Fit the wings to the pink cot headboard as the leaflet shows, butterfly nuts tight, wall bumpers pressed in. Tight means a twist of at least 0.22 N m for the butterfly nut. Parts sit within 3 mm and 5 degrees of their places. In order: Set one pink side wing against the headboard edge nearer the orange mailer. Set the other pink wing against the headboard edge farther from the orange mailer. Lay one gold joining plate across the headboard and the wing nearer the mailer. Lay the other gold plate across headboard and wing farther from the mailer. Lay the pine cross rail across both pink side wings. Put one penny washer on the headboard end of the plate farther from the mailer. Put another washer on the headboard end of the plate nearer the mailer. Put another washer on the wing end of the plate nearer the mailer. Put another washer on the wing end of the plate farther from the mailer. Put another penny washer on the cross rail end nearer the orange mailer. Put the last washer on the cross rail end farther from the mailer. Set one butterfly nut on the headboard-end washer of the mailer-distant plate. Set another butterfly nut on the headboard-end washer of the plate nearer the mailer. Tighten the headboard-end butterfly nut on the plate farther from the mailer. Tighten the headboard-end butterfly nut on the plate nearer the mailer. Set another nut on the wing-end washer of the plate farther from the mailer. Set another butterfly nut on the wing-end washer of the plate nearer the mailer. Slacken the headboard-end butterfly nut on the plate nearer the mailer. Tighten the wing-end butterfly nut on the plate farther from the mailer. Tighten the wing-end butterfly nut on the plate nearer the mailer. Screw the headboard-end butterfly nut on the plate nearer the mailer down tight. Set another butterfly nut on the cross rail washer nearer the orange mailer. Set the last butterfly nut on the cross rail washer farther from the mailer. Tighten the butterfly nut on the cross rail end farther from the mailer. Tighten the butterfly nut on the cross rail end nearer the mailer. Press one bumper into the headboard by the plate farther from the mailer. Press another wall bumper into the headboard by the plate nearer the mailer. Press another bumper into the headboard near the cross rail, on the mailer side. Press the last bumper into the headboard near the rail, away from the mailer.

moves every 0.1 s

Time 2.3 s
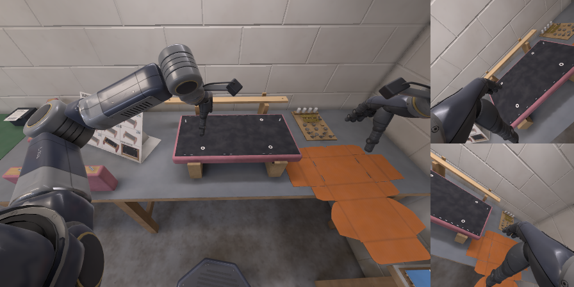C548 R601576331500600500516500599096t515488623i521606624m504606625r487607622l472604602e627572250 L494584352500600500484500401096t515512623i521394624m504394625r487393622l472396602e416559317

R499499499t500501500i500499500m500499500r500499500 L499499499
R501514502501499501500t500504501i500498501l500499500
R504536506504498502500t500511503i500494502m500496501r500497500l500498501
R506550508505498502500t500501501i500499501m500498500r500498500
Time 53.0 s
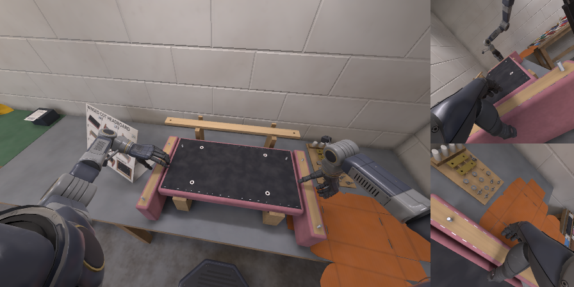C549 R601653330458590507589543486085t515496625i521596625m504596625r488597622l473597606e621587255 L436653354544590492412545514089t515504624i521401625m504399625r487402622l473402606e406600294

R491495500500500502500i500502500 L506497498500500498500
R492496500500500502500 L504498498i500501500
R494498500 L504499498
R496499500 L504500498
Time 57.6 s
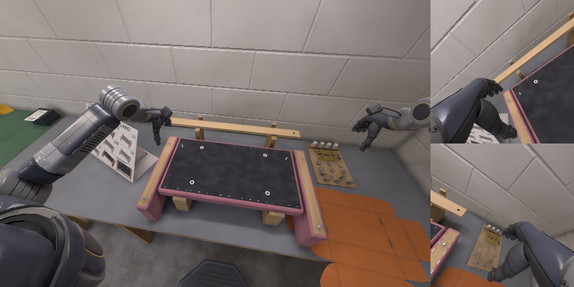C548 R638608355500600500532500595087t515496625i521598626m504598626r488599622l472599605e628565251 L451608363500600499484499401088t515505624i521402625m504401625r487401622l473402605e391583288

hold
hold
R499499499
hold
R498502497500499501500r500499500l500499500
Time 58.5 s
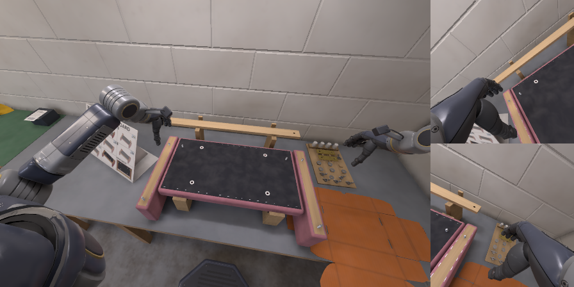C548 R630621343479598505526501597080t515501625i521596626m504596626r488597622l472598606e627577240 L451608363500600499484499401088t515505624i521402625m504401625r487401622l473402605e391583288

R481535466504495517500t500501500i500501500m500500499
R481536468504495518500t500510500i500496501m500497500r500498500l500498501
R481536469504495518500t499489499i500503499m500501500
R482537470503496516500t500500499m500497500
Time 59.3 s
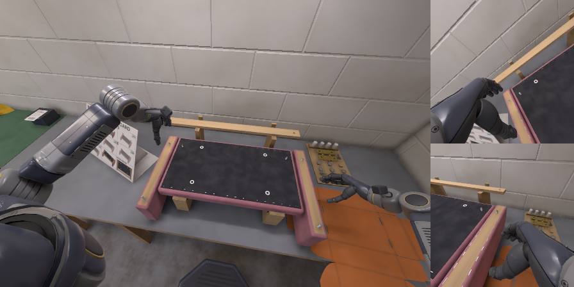C548 R615655324444582509515499599077t515502625i521594626m504594625r488595622l472596607e612606223 L451608363500600499484499401088t515505624i521402625m504401625r487401622l473402605e391583289

R495542500e489514509
R495542500e489514510
R494542500e489513512
R494541500e489512513
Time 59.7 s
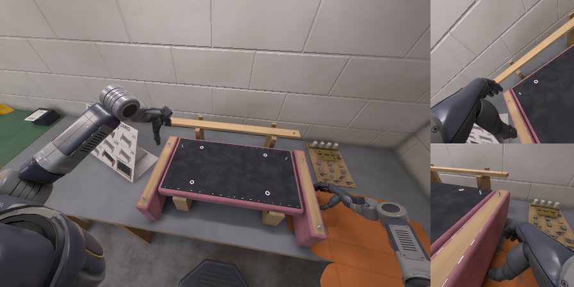C548 R613674325444582509515500599079t515500624i521594625m504594625r488595622l472596607e606612227 L451608363500600499484499401088t515505624i521402625m504401625r487401622l473402605e391583289

R493534500e490510512
R492525500e492508509
R492513500e495505504
R493504500
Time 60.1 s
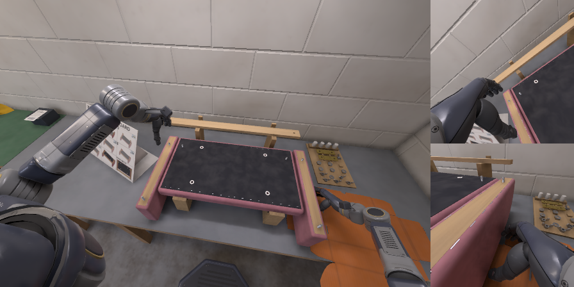C548 R610684325444583509515500599079t515500624i521594625m504594625r488595622l472596607e603616230 L451608363500600499484499401088t515505624i521402625m504401625r487401622l473402605e391583288

R495499500
R495499499
hold
Ri502500501
hold
Ri503500501
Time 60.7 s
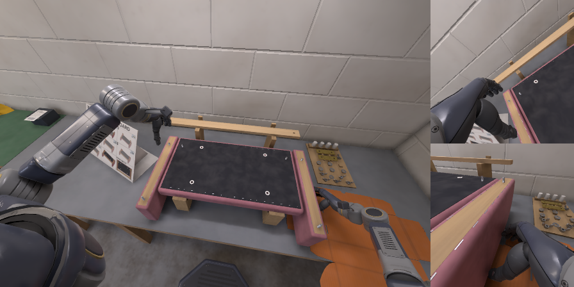C548 R609684325445583510516500599079t515500624i520594626m504594625r488595622l472596607e602617230 L451608363500600499484499401088t515505624i521402625m504401625r487401622l473402605e391583289

R498499499
R505495498
R512488498
R514473498500500500500
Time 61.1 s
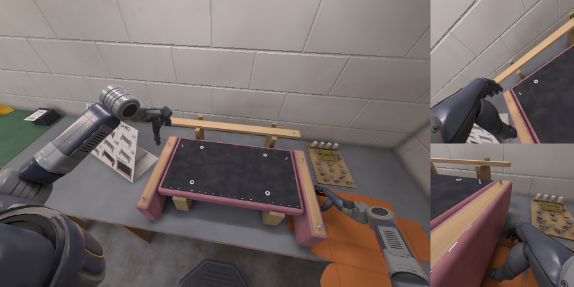C548 R613680325445583509516500599079t515500624i522594626m504594625r488595622l472596607e604615230 L451608363500600499484499401088t515505624i521402625m504401625r487401622l473402605e391583289

R511459497i499500499e514486490
R508452497e516483487
R505449498e515483489
R504448498e514483491
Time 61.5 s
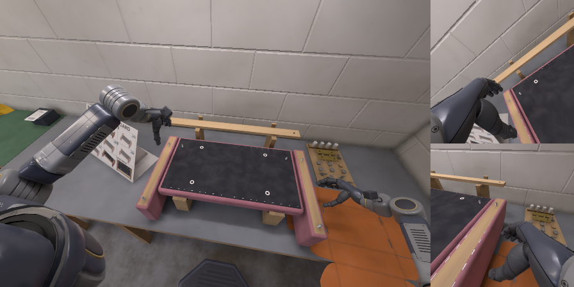C548 R616659324445583509516500599079t515500624i521594625m504594625r488595622l472596607e609609224 L451608363500600499484499401088t515505624i521402625m504401625r487401622l473402605e391584289

R505449500500500500500e515481494
R508451506499501497500e518477500
R511453514498502492500e521472507
R513458522497503488500e522468516
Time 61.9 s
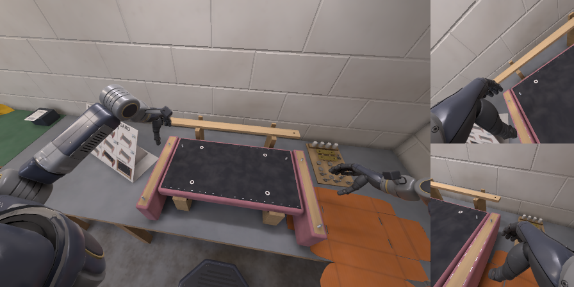C548 R621638329452588508518501598079t515500624i521594625m504594625r488595622l472596607e617598223 L451608363500600499484499401088t515505624i521402625m504401625r487401622l473402605e391583289

R515463528497504485500e521466523
R517465530497504484500e519464527
R516465530496504484500
R516464530496505483500
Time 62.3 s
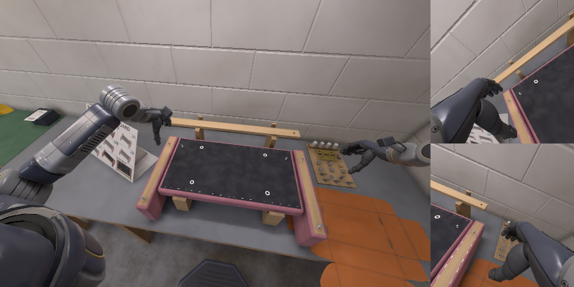C548 R629622342476597504525502597079t515500624i521594625m504594625r488595622l472596607e626582235 L451608363500600499484499401088t515505624i521402625m504401625r487401622l473402605e391583289

R516464529497505483500
R517465529497504484500
R515468527497504485500e500464535
R508480516498503490500e498478522
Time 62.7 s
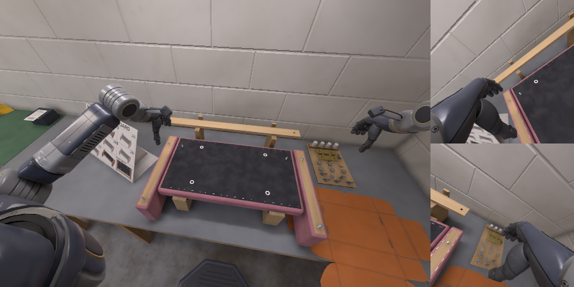C549 R637608354499600500531500595079t515500624i521594625m504594625r488595622l472596607e628566250 L451607363500600499484499401088t515505624i521402625m504401625r487401622l473402605e391583288

R503493504e498495508
Re500498502
R500500497
hold
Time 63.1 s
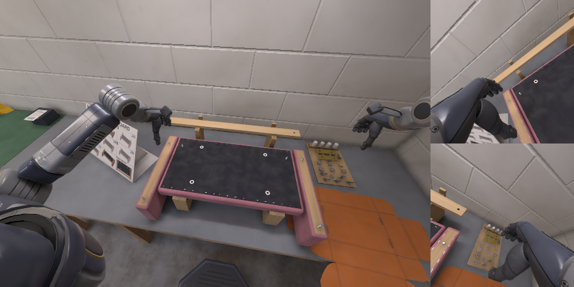C548 R638607355500600500532500595079t515500624i521594625m504594625r488595622l472596607e628564251 L451607363500600499484499401088t515505624i521402625m504401625r487401622l473402605e391583289

hold
Lt500501500i499498500m500506499r500501500
Lt500503500i497496500m500528493r500518498l500507503
Lt500506499i496494499m501549472r501548482l503534502
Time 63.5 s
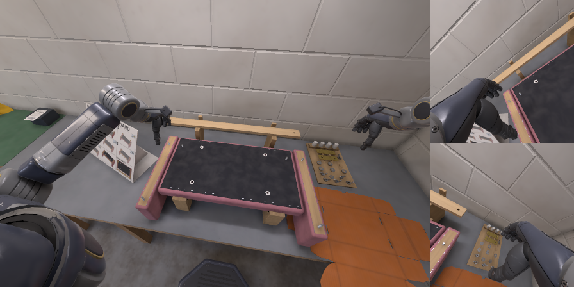C549 R638607355500600500532500595079t515500624i521594625m504594625r488595622l472596607e628564251 L451607363500600499484499401083t515507624i519398625m504419622r487412621l473406607e391583288

Lt500506499i495495499m502546455r502555458l507557482
Lm502526459r502536451l506549458
Lm501508480r502513466l504525455
Lm500502493l500503471
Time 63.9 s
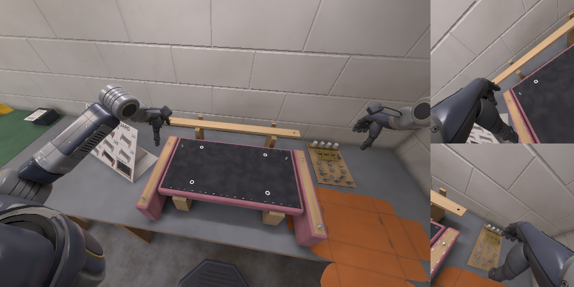C548 R638607355500600500532500595079t515500624i521594625m504594625r488595622l472596607e628564251 L451607363500600499484499401071t515512623i515396624m506457578r490460571l479462567e391583288

Lm500500496r500500497l500500491
Lr500500498
Lr500499497l500500498
Rt500498500i499502500m500493499r500497500 Lr500500498l500500498
Rt500494500i497506500m500476491r500478496l501490503 Lr500500498
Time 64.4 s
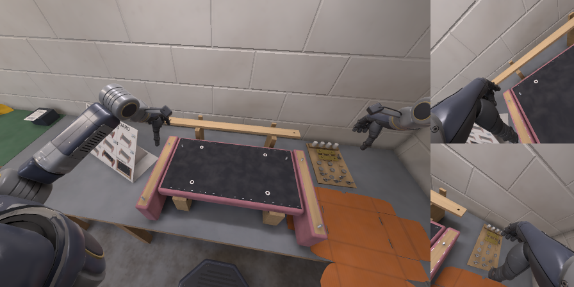C548 R638607355500600500532500595079t515499624i521595625m504593625r488595622l472596607e628564251 L451607363500600499484499401071t515512623i515396624m506456574r490459568l479462560e391583288

Rt500491499i495509499m501456471r501452477l504463500 Lr500500498l500499499
Rt500491499i495509499m502458457r502452457l507444478
Rt500494499m502475464r502469454l505455454 Lr500500499
Rl502481458
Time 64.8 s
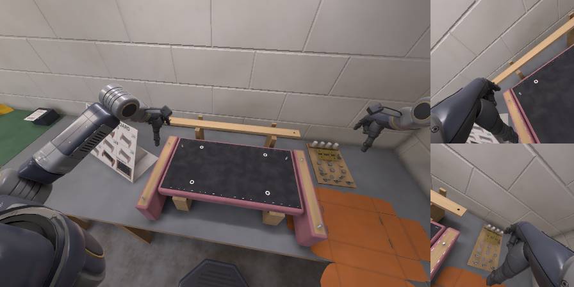C548 R638607355500600500532500595071t515489623i516606624m506545585r489542582l479539587e628564251 L451607363500600499484499401071t515512623i515396624m506456574r490459566l478461559e391583288

Rm500498493l500500476
Rm500500494l500502491
Rr500500495
hold
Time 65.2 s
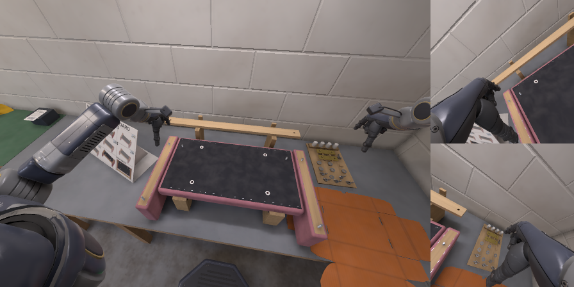C548 R638607355500600500532500595071t515488623i515606624m506544575r490540570l478539561e628564251 L451607363500600499484499401071t515512623i515396624m506456574r490460566l478461559e391583288

Rr500501497
Ri500496501r500500499 Lt500497501i500501500
R495508490501499503500t501501501i500494502 L491508495500500496500t500493502i500503501
R488520475502497509500t501510503i500486504m500500498r500500498l501500498 L479522490499500490500t500484503i500511503m500500498r500500498l501500499
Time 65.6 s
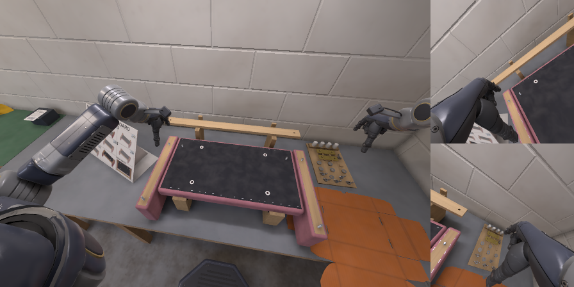C549 R637609353498600500531500595070t515488623i515602625m506544574r490540566l478539560e628565249 L450609362502600499484499401067t515509624i515399625m506456574r490460566l478461559e390585286

R483526465503497513500t500503501i499494501m501500500r500500499l501500499 L471530486498500487500t500494500i500503500m501500500r500501500l501500500e495530456
R482527462504497513500t500506501i500497500m500500501 L469531484498500486500t500497499i500502499m500500501e499528454
R482528463503496513500t500508500i500497499m500500501r500500501 L469532485498500486500t500501499i500504499m500500501r500500501l500500501
R483530465503496514500t500516502i500491501m500500499r500501499l500500499 L470533487498500487500t500496499
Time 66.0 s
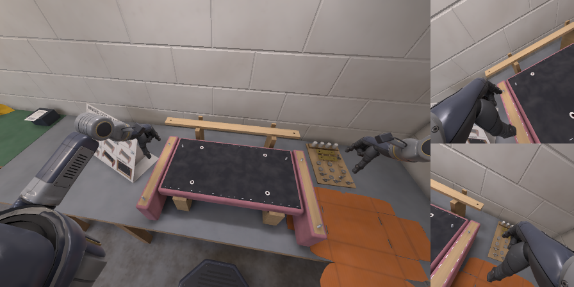C548 R630620340481598505527500596058t515495625i515593627m506544574r490540565l479539559e627580233 L439622357521598496484500401055t515501624i515407627m506456574r490460566l479461559e390599266

R483530466503496514500t500500499i500505498m500500499r500500501l500500501 L471533488498500487500t500495500i500503498
R483529466503496513500t500501499i500500498m500500501e483530469 L471533487498500487500t500495500i500506499
R483529466503496513500t500504499i500498498m500500501r500500501l500500501e481528471 L472534486498500487500t500494500i500509499
R483530466503497513500t500509499i500492499e477529474 L474534487498500488500t500494500i500505500
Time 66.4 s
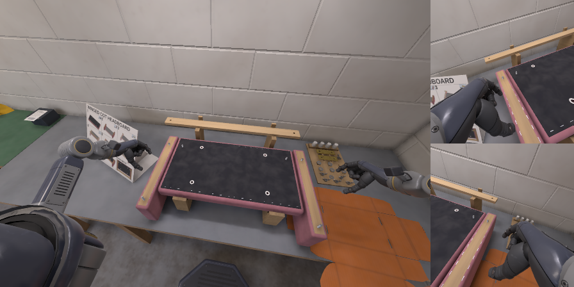C548 R621633325461592508521500598051t515501625i515591626m506544574r490540566l479539560e619594218 L427636352540591493484500401047t515496624i515413626m506456574r490460566l479461560e395609253

R484532469502497512500t500510500i500489500 L480535490498500491500t500489500i500505500
R486535475501497509500t500504500i500494500m500500499r500500499 L489538493499500494500t500495500i500505500
R489539484501498506500t501520498i502478498m500500497r500500497l500501498 L497540495t500496500e511511498
R492542491501499504500t500503500i500495500m499500500r500500499l501500500 L501540497t500497500i500505500e510509500
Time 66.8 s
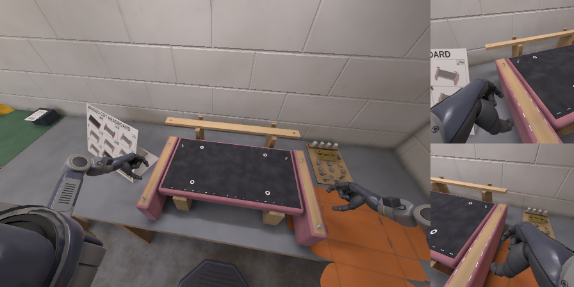C548 R613650313446584509516500599031t516514625i516577625m506544573r490540565l478539559e608606211 L421655348552585491484500401034t515487624i515421625m506456574r490460566l479461560e401614251

R494543496t499502500m500500501r500500501 L503540498500500500500t500497500e512510502
R494544498t499498501i499505501l500500501 L505540498t500496500i500503500e512510504
R495543499i499501500 L505538498t500496500
R495541500t500501500 L505535498t501493499i501508499r500500499l500500499
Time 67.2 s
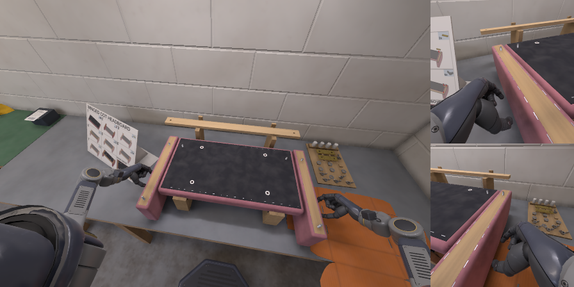C548 R611670312444582509516500599026t515518625i515575626m506544574r490540566l479539560e602614214 L423673348552585491484500401028t515483624i515424625m506456574r490460566l479461560e406619253

R496537500t500501500e494509512 L504532498t501483497i502518496m500500497r500500497l500500497
R496532500 L503528499t500495499i500505499m500500499r500500499l500500499
R497527500 L502523499t500504501i499494501m500500501r500500501l500500501
R496522500500500500500 L503519499t499509502
